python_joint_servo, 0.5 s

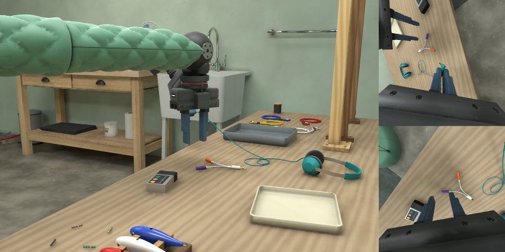R joints 88 -10 -90 69 -93 88 -73, 742 375 81, 1 0 -100, 48 88 1, 35. L joints 103 93 -107 123 86 -54 90, 642 518 116, 49 -27 -83, -72 43 -55, 6. Torso joints 540. Camera 1206 -389 296, -52 83 -20, 85 53 0
right.servo_j([1.529, -0.170, -1.579, 1.199, -1.622, 1.544, -1.267])
right.gripper.move(0.035)
left.servo_j([1.801, 1.616, -1.860, 2.140, 1.503, -0.935, 1.572])
left.gripper.move(0.006)
torso.move(0.540)

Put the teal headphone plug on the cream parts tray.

right.servo_j([1.551, 0.050, -1.536, 1.513, -1.599, 1.601, -1.175])
right.gripper.move(0.048)
left.servo_j([1.782, 1.522, -1.861, 2.121, 1.394, -0.916, 1.777])
left.gripper.move(0.000)
torso.move(0.544)
